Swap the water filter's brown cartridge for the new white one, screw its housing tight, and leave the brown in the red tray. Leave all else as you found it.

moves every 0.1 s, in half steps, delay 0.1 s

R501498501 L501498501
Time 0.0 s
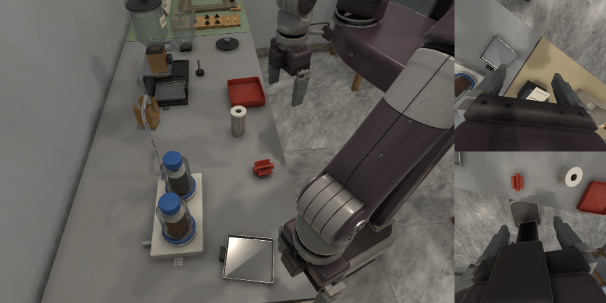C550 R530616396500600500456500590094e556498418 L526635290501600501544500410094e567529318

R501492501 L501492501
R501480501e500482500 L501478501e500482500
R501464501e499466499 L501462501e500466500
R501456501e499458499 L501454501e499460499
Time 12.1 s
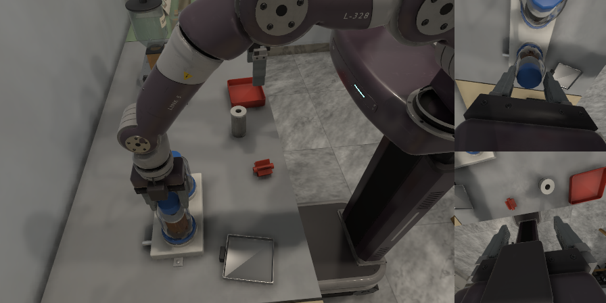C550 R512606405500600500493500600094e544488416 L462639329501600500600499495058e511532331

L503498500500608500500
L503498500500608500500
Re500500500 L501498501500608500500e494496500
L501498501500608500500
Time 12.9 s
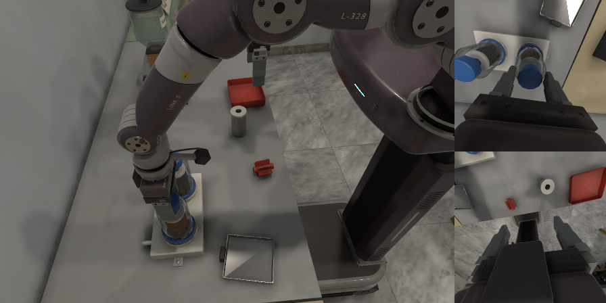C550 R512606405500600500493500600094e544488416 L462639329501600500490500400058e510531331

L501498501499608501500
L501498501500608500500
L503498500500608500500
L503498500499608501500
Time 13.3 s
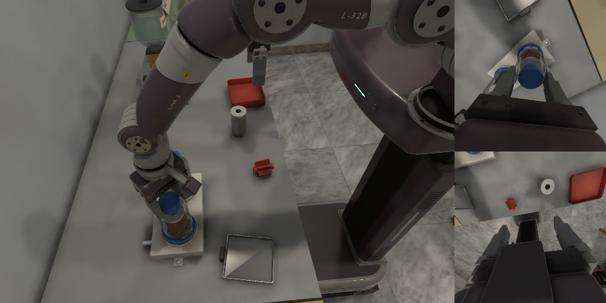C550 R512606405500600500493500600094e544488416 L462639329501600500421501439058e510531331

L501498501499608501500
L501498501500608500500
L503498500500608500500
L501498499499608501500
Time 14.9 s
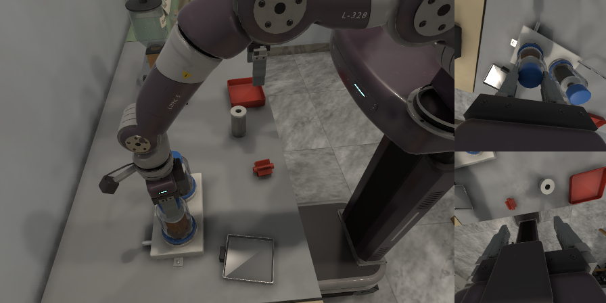C550 R512606405500600500493500600094e544488416 L462639329501600500467500594046e511531331

L503498500500412500490
L503498500500396500500
L503498500501392501500
L504498498501392501500
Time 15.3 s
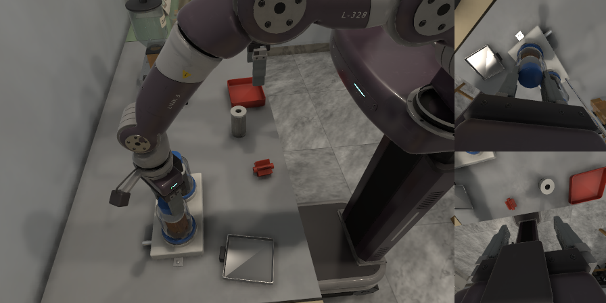C550 R512606405500600500493500600094e544488416 L461639329501600500422501563046e511531331

L504498498501392501500
L504496498501392501500
L504496498501394501500
L506496497500392500500
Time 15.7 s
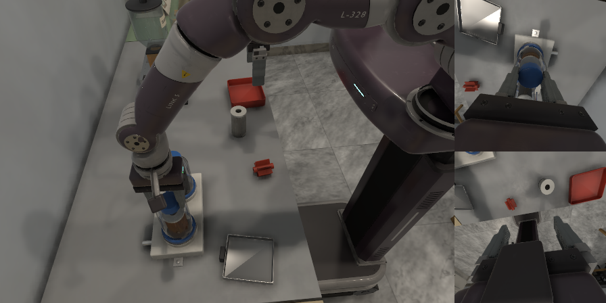C550 R512606405500600500493500600094e544488416 L461638329501600500401501486046e511531331

L506496497500392500500
L507496498500392500500
L507496498500392500500
L507496498500392500500
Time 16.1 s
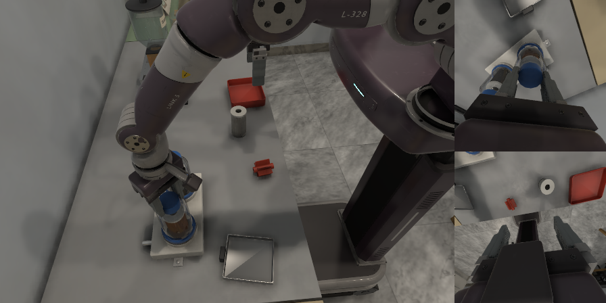C550 R512606405500600500493500600094e544488416 L461638329500600500441500419046e511531331

L507496498501392499500
L508496500501394499500
L508496500501394499500
L507496501501392499500
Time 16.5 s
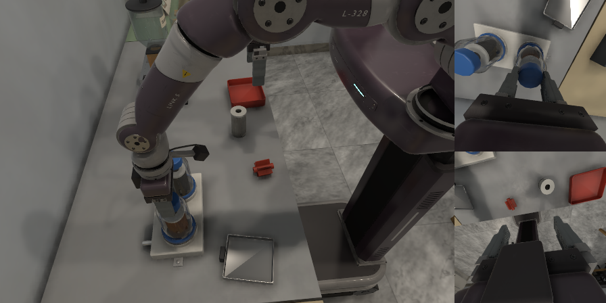C550 R512606405500600500493500600094e544488416 L461638329500600500519500402046e511531331

L507496501503392500500
L507496501503392500500
L507496501503392500500
L506496503503392500500
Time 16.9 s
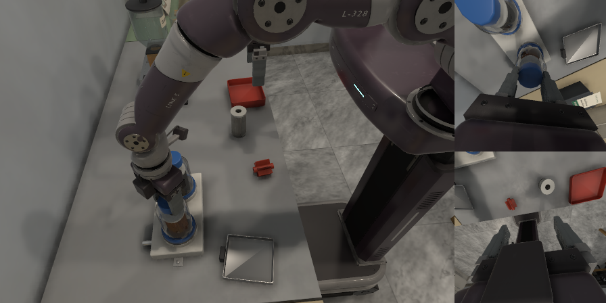C550 R512606405500600500493500600094e544488416 L461638329500600499584499446046e511531331

L506496503501394501500
L506496503501392501500
L506496503501392501500
L506496503501392501500
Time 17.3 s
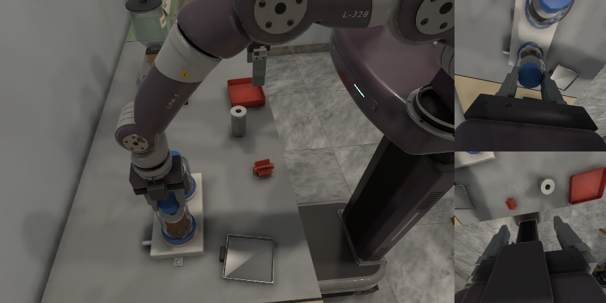C550 R512606405500600500493500600094e544488416 L461638329501600500597499523046e511531331

L504496501501392501500
L503496503500392500500
L503496503500398500500
L503496503500438500500
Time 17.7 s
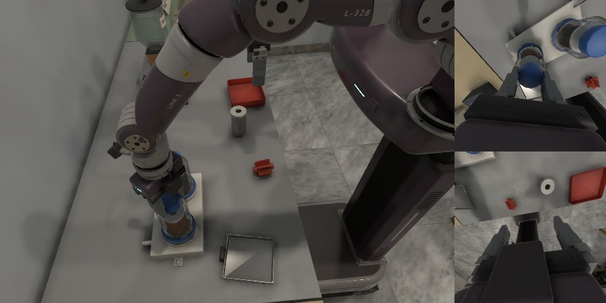C550 R512606405500600500493500600094e544488416 L461638329501600500549500587046e511531331

L503496500500478500512
L503496500500500500500
L503496500500514500500
L501498501500548500500
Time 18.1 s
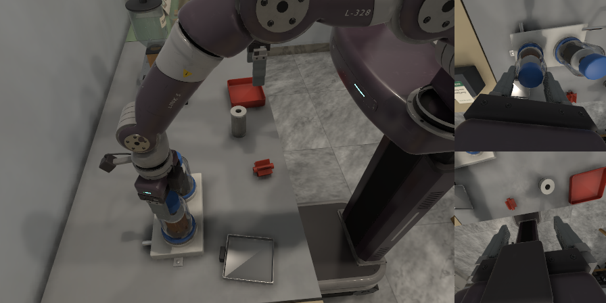C550 R512606405500600500493500600094e544488416 L462638329501600500524500597058e511531331

L501500501500582500500
L501498501500598500500
L503498500500600500500
L503498500500600500500
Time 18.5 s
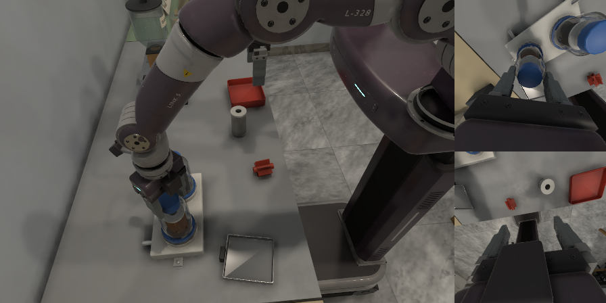C550 R512606405500600500493500600094e544488416 L462638329501600500562499578058e511531331

L503498500500600500500
L501498501500600500500
L501498501500594500500
L503498500500558500500
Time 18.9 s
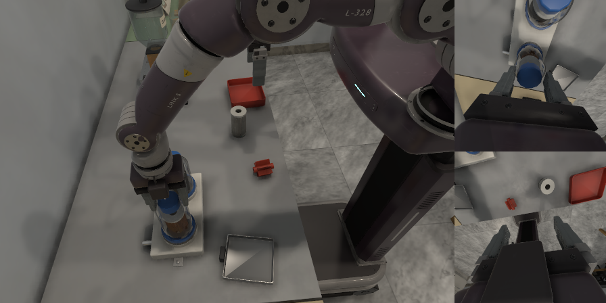C550 R512606405500600500493500600094e544488416 L462638329501600500600499505058e511531331

L503498500500522500460
L503498500500502500460
L506498500500496500460
L506498500500494500490
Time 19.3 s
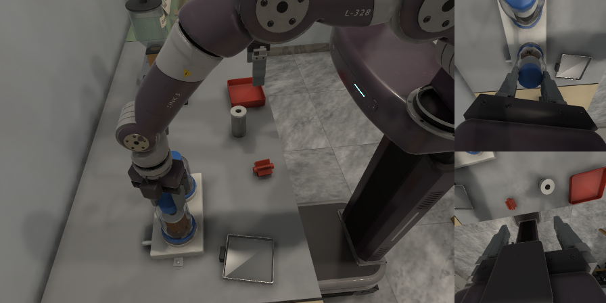C550 R512606405500600500493500600094e544488416 L461638329500600500598500478046e511531331

L506498500500486500490
L506498500500452500490
L506496500500418500500
L506496500500402500500
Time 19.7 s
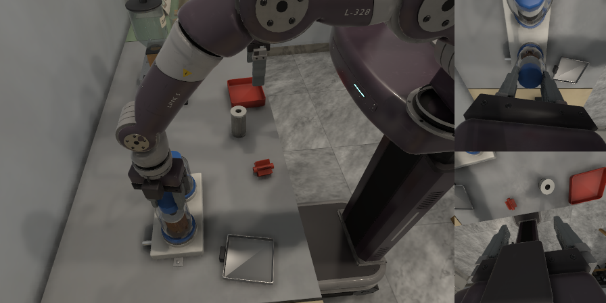C550 R512606405500600500493500600094e544488416 L461638329500600500600500495046e511531331

L506496500500398500500
L506494500500398500500
L506494500501398501500
L506494500501398501500
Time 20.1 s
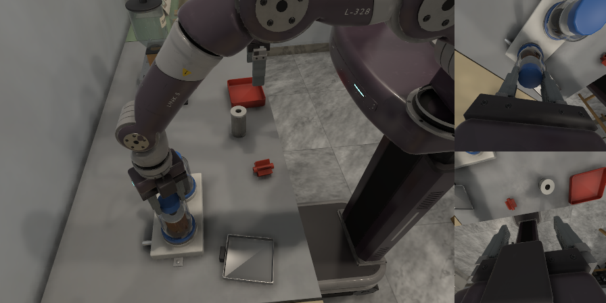C550 R512606405500600500493500600094e544488416 L461637329501600500577500564046e511531331

Re499502501 L506494500501404499500e493496499
L503494500501440499500
L501498501
hold
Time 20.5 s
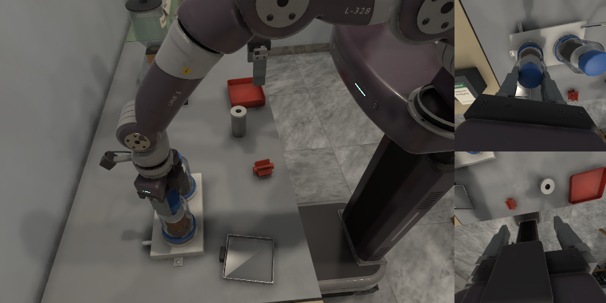C550 R512606405500600500493500600094e545488416 L462637329501600501525499597046e511530331

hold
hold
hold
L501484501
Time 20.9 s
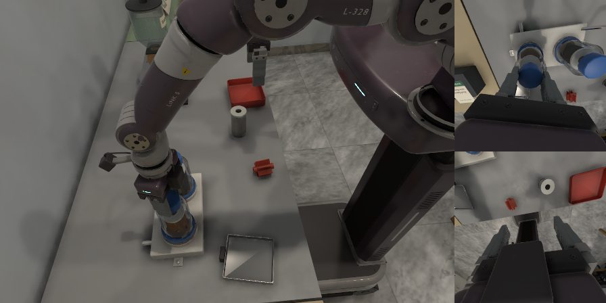C550 R512606405500600500493500600094e544488416 L462637329501600500524499597046e511530331

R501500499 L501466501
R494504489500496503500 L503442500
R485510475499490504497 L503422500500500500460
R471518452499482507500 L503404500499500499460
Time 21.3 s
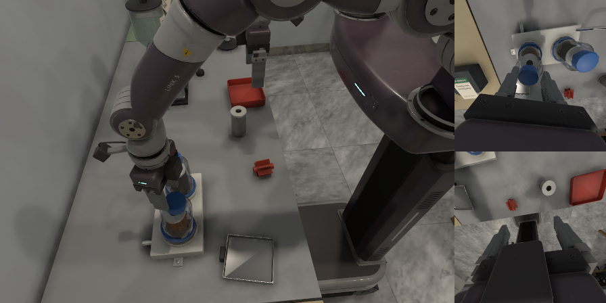C550 R511607404500600500492499600094e544488415 L461630329500600501524500597047e513525331

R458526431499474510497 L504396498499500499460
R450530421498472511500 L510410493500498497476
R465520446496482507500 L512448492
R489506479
